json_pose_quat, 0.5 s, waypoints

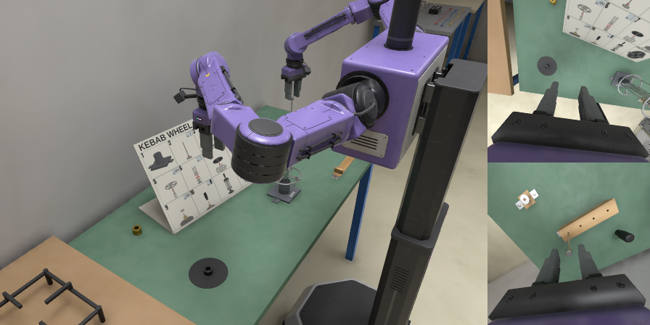R 508 -357 199, 0 0 -100, 33 94 0, 36. L 381 330 328, 0 1 -100, 0 -100 -1, 40. Base. Camera -180 1020 865, 47 -69 -55, -83 -56 0
{"right": {"position": [0.508, -0.357, 0.199], "rotation": [0.001, 0.168, 0.986, 0.000], "gripper": 0.036}, "left": {"position": [0.381, 0.330, 0.328], "rotation": [0.003, -1.000, -0.001, -0.002], "gripper": 0.040}, "base": [0.000, 0.000, 0.000]}

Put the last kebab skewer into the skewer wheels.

{"right": {"position": [0.508, -0.358, 0.194], "rotation": [0.002, 0.168, 0.986, 0.000]}}
